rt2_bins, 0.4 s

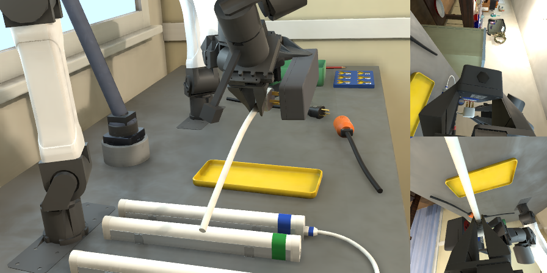R 323 -100 162, 4 62 -78, -100 7 1, 13. L 377 62 191, 81 -58 -4, -5 -13 99, 62. Camera 529 -832 404, -36 87 -35, 93 36 -6

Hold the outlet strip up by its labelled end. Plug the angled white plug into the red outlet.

0 124 127 124 124 105 133 245 126 123 128 128 128 122 82
